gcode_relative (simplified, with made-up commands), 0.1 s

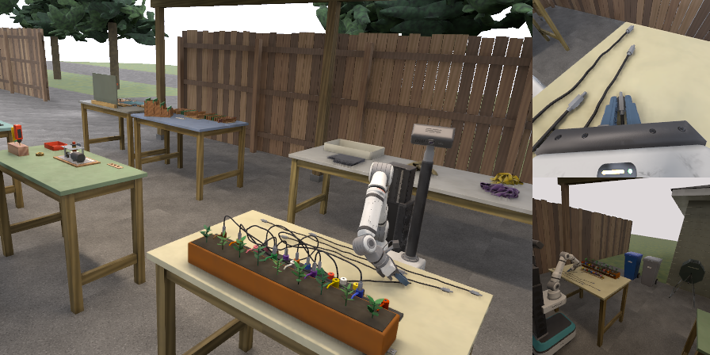R 448 304 15, -49 61 -62, 78 63 1, 14. Base. Camera 1868 740 816, -74 -61 -29, -65 76 6

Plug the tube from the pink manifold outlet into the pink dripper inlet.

G91 G1 X-0.1 Y-0.3 Z5.6 A-0.5 B-0.2 C0.3 S0.0
